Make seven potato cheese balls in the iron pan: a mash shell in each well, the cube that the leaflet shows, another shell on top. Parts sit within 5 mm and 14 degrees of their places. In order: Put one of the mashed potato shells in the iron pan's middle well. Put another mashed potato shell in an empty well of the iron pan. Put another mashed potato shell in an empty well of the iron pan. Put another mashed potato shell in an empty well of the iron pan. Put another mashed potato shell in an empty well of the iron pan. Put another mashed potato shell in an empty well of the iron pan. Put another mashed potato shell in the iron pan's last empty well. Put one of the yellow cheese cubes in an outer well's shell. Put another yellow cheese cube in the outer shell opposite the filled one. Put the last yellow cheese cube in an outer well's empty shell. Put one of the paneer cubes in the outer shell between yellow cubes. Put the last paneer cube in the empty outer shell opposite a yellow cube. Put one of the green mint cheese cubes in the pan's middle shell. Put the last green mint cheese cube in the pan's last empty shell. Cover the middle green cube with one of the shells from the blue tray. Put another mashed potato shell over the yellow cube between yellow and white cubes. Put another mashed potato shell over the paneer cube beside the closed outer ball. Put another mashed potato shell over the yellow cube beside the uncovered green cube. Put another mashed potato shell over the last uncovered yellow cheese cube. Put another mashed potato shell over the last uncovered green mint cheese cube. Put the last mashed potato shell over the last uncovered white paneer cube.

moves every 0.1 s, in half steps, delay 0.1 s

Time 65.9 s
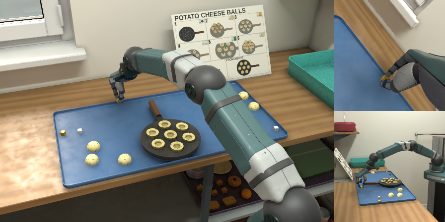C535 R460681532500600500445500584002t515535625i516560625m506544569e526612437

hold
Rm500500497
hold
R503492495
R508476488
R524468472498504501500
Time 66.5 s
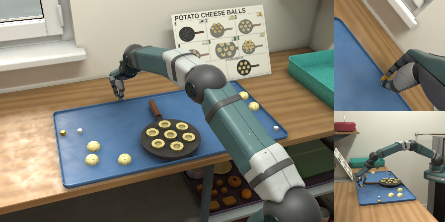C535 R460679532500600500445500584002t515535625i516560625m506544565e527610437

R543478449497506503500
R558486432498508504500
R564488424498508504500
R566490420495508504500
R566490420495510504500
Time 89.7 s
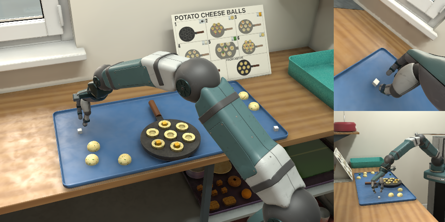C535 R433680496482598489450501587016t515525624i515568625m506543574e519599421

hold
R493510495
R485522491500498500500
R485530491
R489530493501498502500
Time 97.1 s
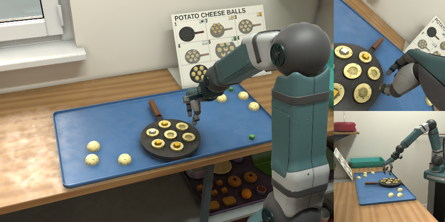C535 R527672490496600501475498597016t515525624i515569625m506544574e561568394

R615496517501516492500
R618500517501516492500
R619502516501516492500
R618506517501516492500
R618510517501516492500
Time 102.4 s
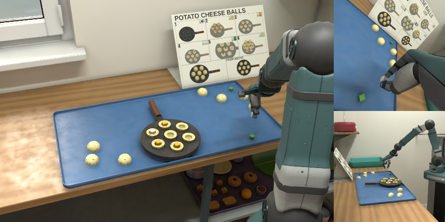C535 R574672497507600501499499600003t516533624i516558625m506545565e569569396

R391498491498488510500
R390504492498488510500
R391506494499488508500
R390508492499488508500
R390510492498488510500
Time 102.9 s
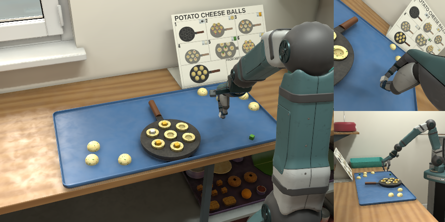C535 R547672495499600501488499599003t516533624i516558625m506545565e565568396

R390512492498488510500
R397512492498490510500
R417518493498492507500
R441526494499494506500
R466526497
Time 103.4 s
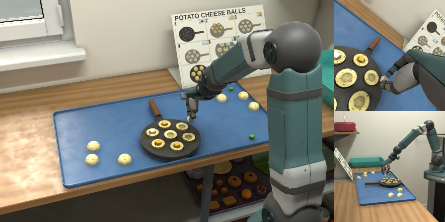C535 R522675494492600498478500598003t516533624i516558625m506545565e559570401

R485520497
R496514498
R500510500
R500506500
hold
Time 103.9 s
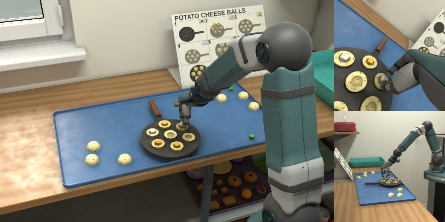C535 R518680493491600498477500597003t516533624i516558625m506545565e557572404

hold
Rt500505499i501495499
Rt500502500i500498500
R500500500t500499500i500501500
Rt500497500i499503500
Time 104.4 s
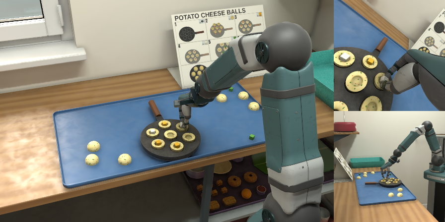C535 R518680493490600498477500597004t515533624i516559626m506545565e557572404

Rt500495499i499505499
Rt500492500i500509500m500499503
Rt500495500m500499505
Rm500501504
R502498499m500501504
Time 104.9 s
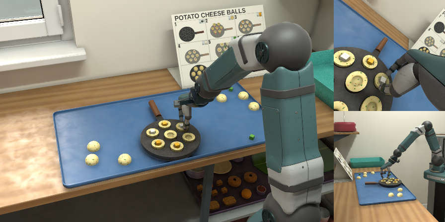C535 R518680493490600498477500597016t515525624i516568626m506544569e557572404

R509482498500502500500m500500502
R522464498498506501500m500500502
R555466494500516503500m500500502
R588480490499524506500
R606488487499530506500m500500502
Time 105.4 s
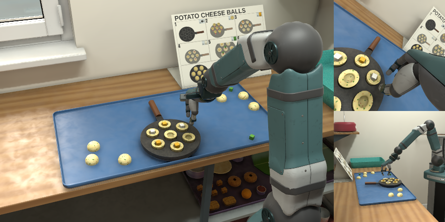C535 R525675492489599499485499599017t515525624i516569626m506544572e559570399

R614490487499532506500
R616492487499534506500m500499501
R619498487499536506500m500499501
R619506487499536506500
R621512486501536504500
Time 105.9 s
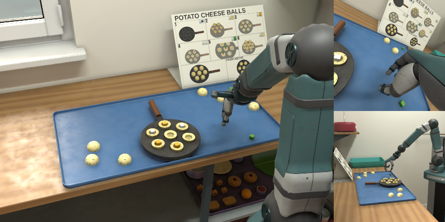C535 R553673489483598503515500599016t515525624i516569626m507543574e566567390

R618512486501536504500
R609514488501534504500
R580526491500524503500
R547536495500512500500
R523528497502506499500
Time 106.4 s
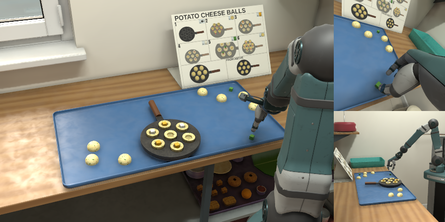C535 R577678486480598509541501591016t515525624i516569626m507543574e570567389

hold
hold
R503500500
hold
hold
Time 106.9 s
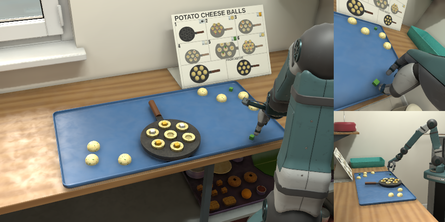C535 R579680486480598510543500590016t515525624i516569626m507543574e571567391

R493510504500498500500
R484522508500496500500
R484530508500494500500
R487530506
R491526502
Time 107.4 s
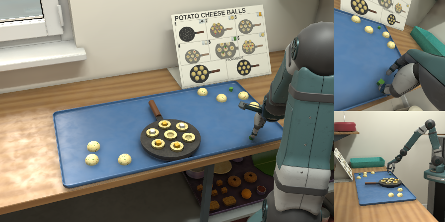C535 R577685487480598509540500592016t515525624i516569626m507543574e571568396

R497520500
R499512498
hold
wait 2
Rt500504500i500494500
hold
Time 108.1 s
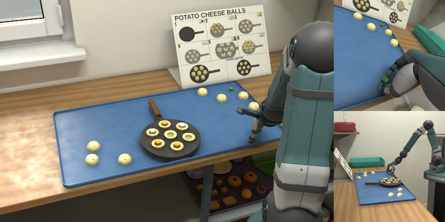C535 R576689487480598509540500592016t515525624i516569626m507543574e571570399

Rt500504500i500494499
Rt500504500i500494499
Ri500495500
Rt500503500
Rt499504500i500496500
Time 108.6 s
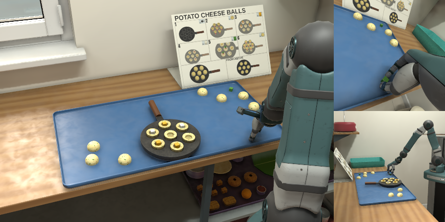C535 R576689487480598509540500592006t516531624i516560625m507543574e571570399

Rt499501500i500498500
Rt500504499i501495498m500500498
Rt501506498i501493497m500500497
R500492500t501508498i501492498m500500497
R501474502i501494498m500500497
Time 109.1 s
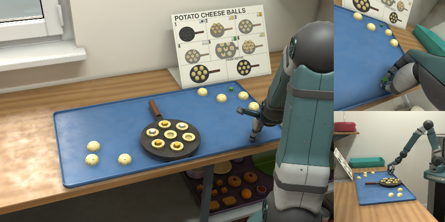C535 R576688487480598509540500592004t515532624i516557625m507543573e571570399

R500460500m500500497
R500458500m500500497
R500468500m500500497
hold
R500496500m500500497
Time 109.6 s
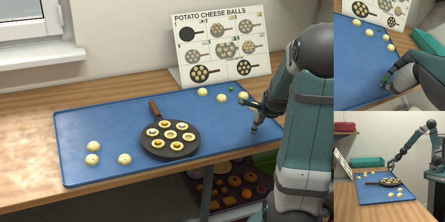C535 R576680487480598509540499592003t515533624i516557625m507544568e570568392

hold
hold
R493482501499498498500
R482466500499494498500
R452468495499484496500
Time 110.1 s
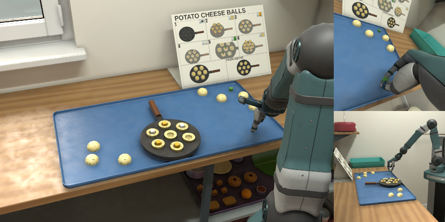C535 R575678487480598509539500592003t515533624i516557625m507544565e570567391

R424480496498474494500
R404488496498468494500
R397490497498466494500
R394490497499464493500
R391492497499464493500t502507498m500501499
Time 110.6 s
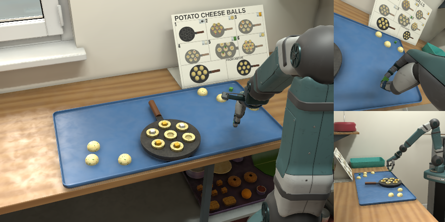C535 R557673486484599503517500599003t515533624i516557625m507544565e567567387

R388496494501464494500
R389502491501464494500
R389506488501464494500
R388510486501464494500
R388512486501464494500
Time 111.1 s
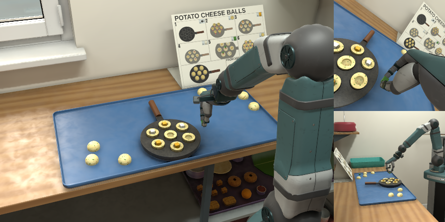C535 R531672485490600499485500599003t515533624i516558625m507545564e563567390

R390512487501466494500
R411518490502474496500
R437526493502482499500
R465526495
R483520496
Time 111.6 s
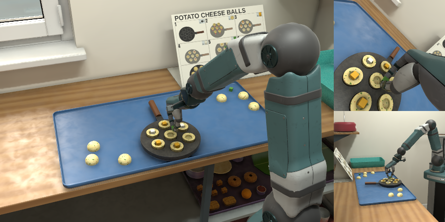C535 R508677482496600498460500592003t515533624i516558625m507545564e556569397

R495514497
R499510498
R500506500
hold
hold
